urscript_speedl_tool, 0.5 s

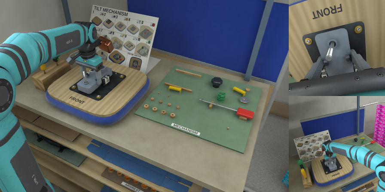R -245 639 924, 0 100 0, -87 0 50, 72. Base. Camera 739, -1 63 78, 100 1 0

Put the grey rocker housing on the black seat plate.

speedl(in_tool([-0.001, -0.002, 0.004, -0.01, 0.00, 0.00]), a=5)
rq_move(54)
set_base([0.000, 0.000, 0.000])
